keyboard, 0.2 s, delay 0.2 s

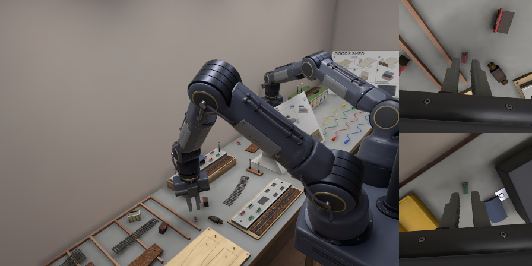R 304 663 1394, -4 99 13, 94 0 34, 16. L -84 666 758, 0 100 0, 99 0 17, 15. Base. Camera 720, -5 46 89, 100 10 0

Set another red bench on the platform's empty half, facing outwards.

R> f1 L> a1
